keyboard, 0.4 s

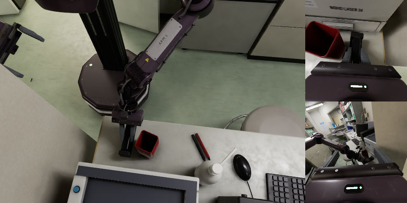R -381 496 370, 89 12 -44, -45 24 -86, 110. L -136 821 209, -11 74 -66, -99 0 16, 27. Camera 902, -4 91 40, 100 4 0

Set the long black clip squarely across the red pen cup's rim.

L> d18 r84 s6 e9 x27
